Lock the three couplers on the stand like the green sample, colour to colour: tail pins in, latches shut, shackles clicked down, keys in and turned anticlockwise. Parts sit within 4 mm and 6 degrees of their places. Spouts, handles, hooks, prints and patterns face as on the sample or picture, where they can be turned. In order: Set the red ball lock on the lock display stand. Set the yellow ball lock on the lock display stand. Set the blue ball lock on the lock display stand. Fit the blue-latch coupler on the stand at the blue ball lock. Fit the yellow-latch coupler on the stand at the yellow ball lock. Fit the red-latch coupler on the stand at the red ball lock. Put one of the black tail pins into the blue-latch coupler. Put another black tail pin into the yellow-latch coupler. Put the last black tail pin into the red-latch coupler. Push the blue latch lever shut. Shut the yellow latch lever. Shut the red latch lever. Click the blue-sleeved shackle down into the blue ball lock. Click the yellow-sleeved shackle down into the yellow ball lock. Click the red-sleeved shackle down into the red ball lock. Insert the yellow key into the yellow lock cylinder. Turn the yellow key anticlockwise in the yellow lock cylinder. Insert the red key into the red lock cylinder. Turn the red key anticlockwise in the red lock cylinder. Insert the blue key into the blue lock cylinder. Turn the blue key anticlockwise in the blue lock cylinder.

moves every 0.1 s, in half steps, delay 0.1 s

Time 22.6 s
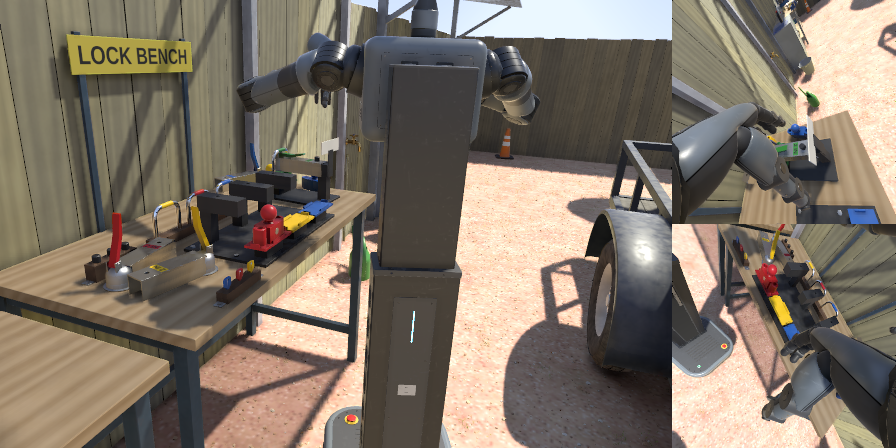C519 R564554657530595503405530491078t517499624i528594624m506594624r483594621e650530629 L501539713500600500495500400096t517513622i529394623m506393625r482393621e447527622

L496500499 B500500483
R496500499 B500500491
L496500499 B502500498
B508500500
B516500501
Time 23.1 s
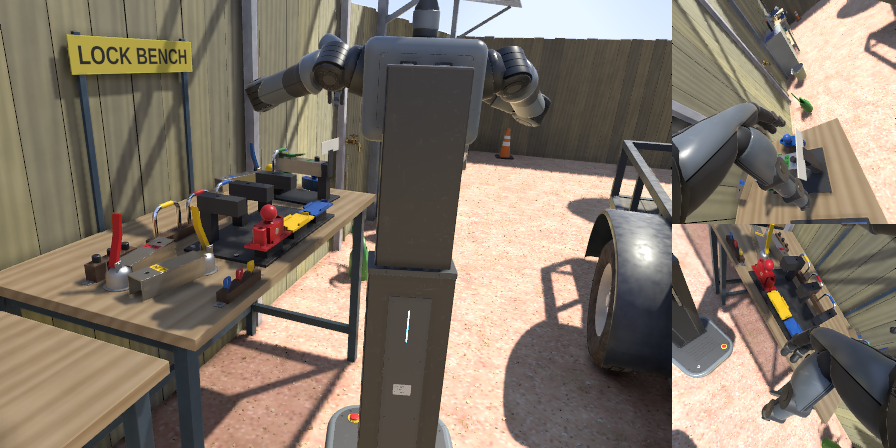C519 R567554657530595503405530494078t517499624i528594624m506594624r483594621e652530627 L506539715500600500491500400096t517513622i529394623m506393625r482393621e450527627

B525500501
B532500500
R502502510 B539500500
B545500500
B551500500
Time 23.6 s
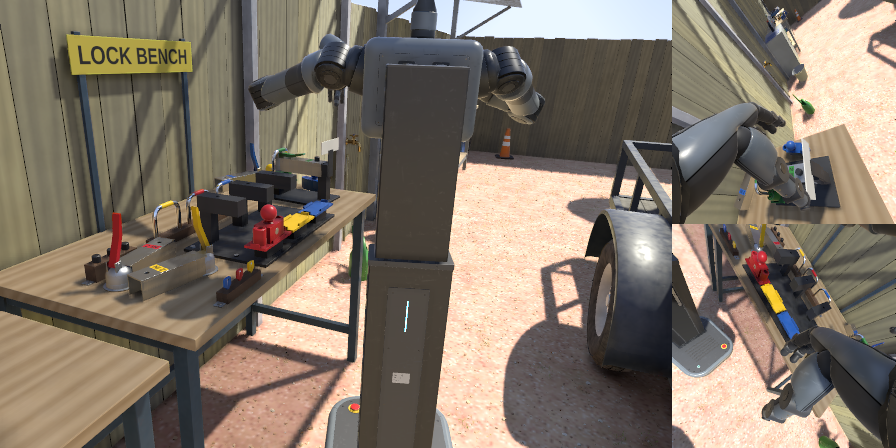C519 R569554674530595503405530494078t517499624i528594624m506594624r483594621e654530646 L507539731500600500492500400096t517513622i529394623m506393625r482393621e451527645

B556500500
B560500500
B563500500
B565500500
B565500500
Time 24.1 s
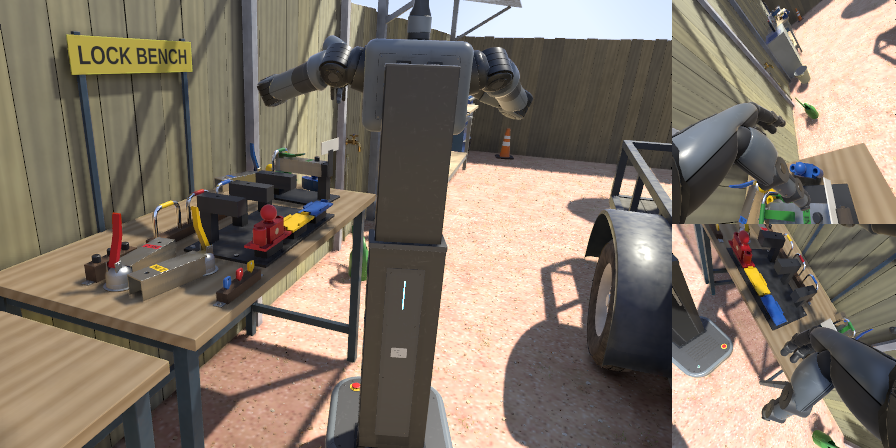C519 R572554710530595503405530494078t517499624i528594624m506594624r483594621e656530679 L510539767500600500491500400096t517513622i529394623m506393625r482393621e454527678

B565500500
B565500500
B562500500
B558500500
B555500500
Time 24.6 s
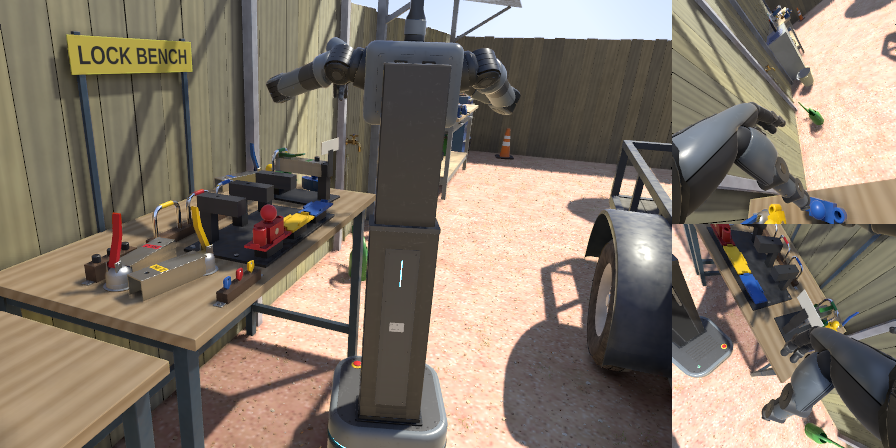C519 R574554741530595502405530494078t517499624i528594624m506594624r483594621e659530713 L512539798500600500491500400096t517513622i529394623m506393625r482393621e457527712

B550500500
B543500500
B537500500
B530500500
B523500500
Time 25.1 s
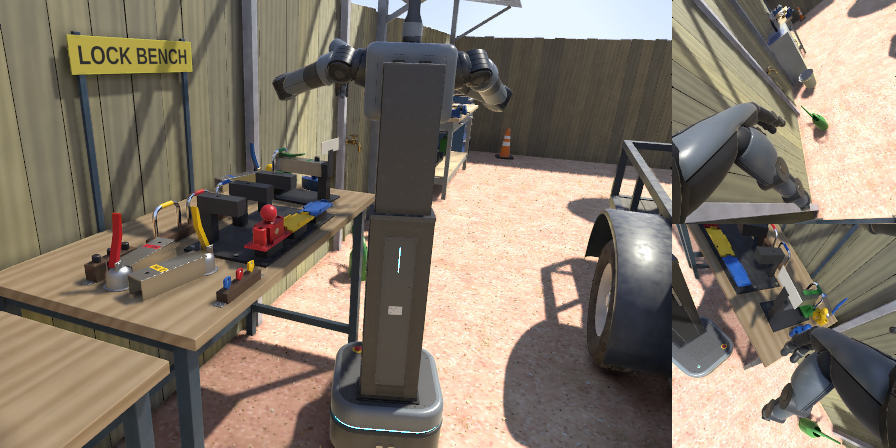C519 R576554766530595502405530494078t517499624i528594624m506594624r483594621e661530735 L514539823500600500491500400096t517513622i529394623m506393625r482393621e458527735

B515500500
hold
hold
hold
hold
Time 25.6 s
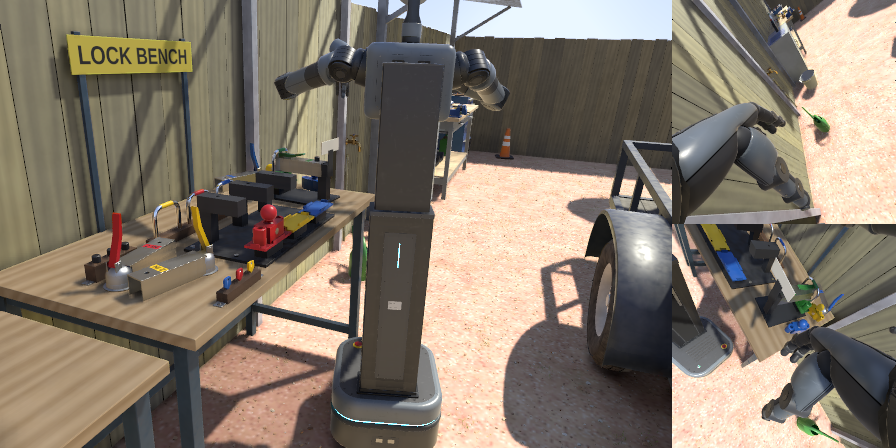C519 R577554771530595502405530494078t517499624i528594624m506594624r483594621e661530739 L515539828500600500491500400096t517513622i529394623m506393625r482393621e459527739

hold
hold
hold
hold
hold
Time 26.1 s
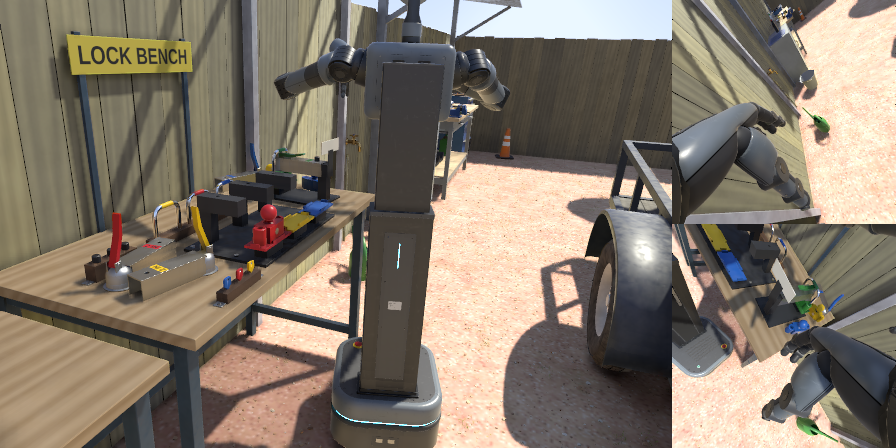C519 R577554771530595502405530494078t517499624i528594624m506594624r483594621e661530739 L515539828500600500491500400096t517513622i529394623m506393625r482393621e459527739

L481512488500502500500t500499500i500501500m500502500r500502500
L459530483500506500500t500493502i499507501m500507500r501507500
L437546475500514500500t500489502i499511501m500512500r501512500
L424554470500520500500i499507501m500511500r501510500
L414562464500526500500t500494500i499505500m500505500r500505500
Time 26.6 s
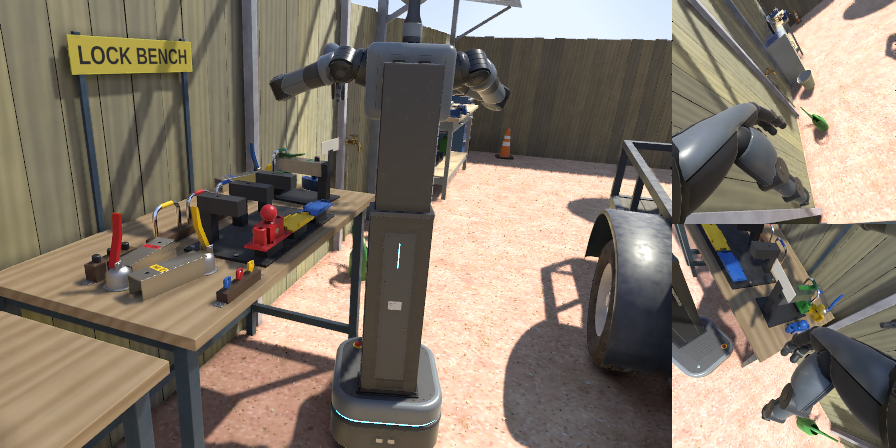C519 R577554770530595502405530494078t517499624i528594624m506594624r483594621e661530739 L505547824500600500484500401086t517505624i528403625m506402625r483402621e451528726

L412564462500532500500t500501500i500501500m500500501r500502500
L414562462500538500500t500494501i500506501m500501500
L416560465500540500500t500499500i500501500
L419560469500540502500t500493500i500503500
L422558470500540502500t500487500i500507500m500504500
